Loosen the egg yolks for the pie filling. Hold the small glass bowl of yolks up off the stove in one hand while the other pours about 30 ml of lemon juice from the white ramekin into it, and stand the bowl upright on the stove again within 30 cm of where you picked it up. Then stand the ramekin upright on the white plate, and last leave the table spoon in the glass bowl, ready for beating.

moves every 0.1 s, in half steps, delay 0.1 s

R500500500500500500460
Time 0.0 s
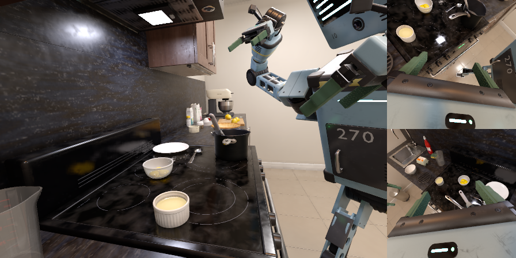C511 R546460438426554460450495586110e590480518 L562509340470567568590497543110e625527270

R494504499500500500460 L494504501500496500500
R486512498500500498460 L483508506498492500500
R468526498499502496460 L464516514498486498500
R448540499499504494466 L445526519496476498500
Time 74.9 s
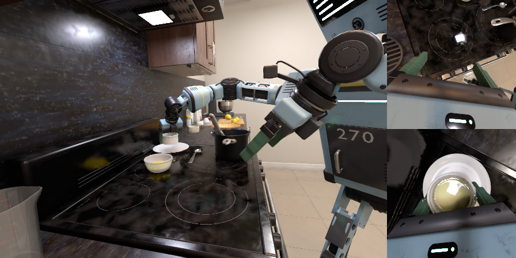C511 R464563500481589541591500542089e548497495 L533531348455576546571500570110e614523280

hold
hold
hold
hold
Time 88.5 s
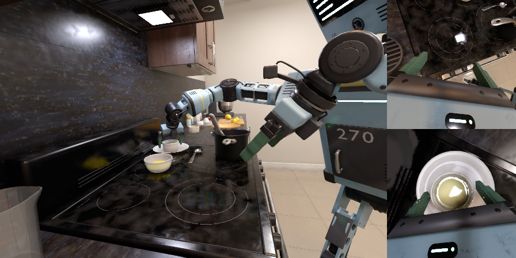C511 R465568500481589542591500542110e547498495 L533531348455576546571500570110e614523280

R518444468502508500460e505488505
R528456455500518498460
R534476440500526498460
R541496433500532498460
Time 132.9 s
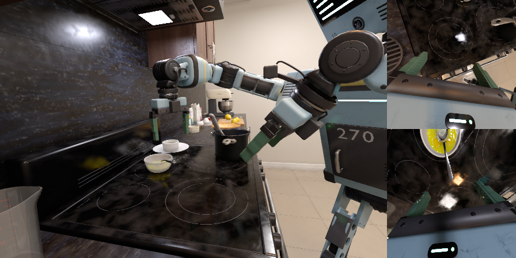C511 R479537409500600503580498560110e536482461 L533531348455576546571500570110e614523280

hold
hold
hold
hold
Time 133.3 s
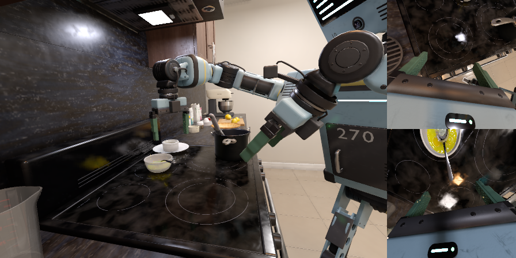C511 R479537409500600503580498560110e536482461 L533531348455576546571500570110e614523280

hold
hold
hold
hold
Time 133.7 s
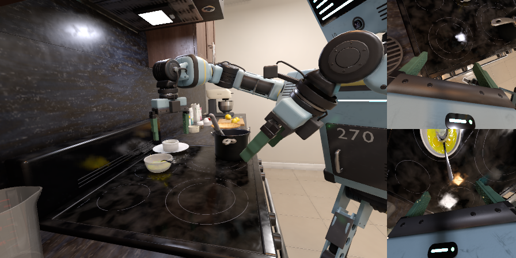C511 R479537409500600503580498560110e536482461 L533531348455576546571500570110e614523280

hold
hold
hold
hold
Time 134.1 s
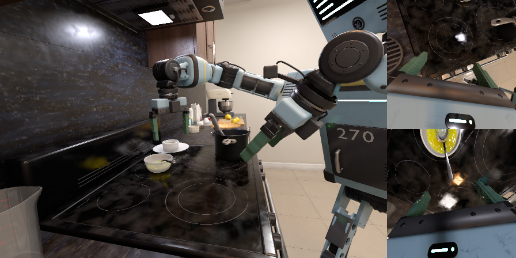C511 R479537409500600503580498560110e536482461 L533531348455576546571500570110e614523280

hold
hold
hold
hold
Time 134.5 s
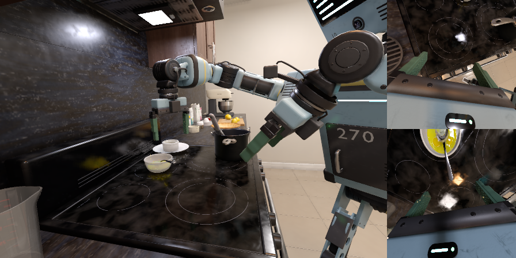C511 R479537409500600503580498560110e536482461 L533531348455576546571500570110e614523280

hold
hold
hold
hold
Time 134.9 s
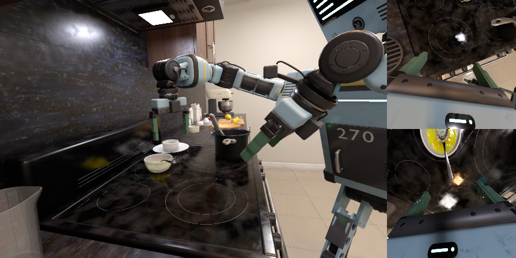C511 R479537409500600503580498560110e536482461 L533531348455576546571500570110e614523280

hold
hold
hold
hold
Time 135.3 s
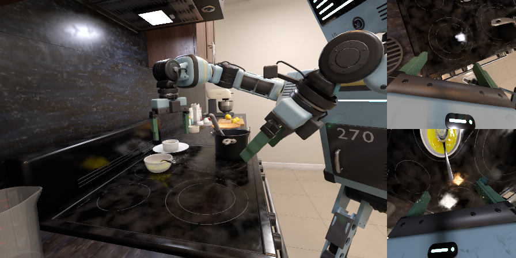C511 R479537409500600503580498560110e536482461 L533531348455576546571500570110e614523280

done
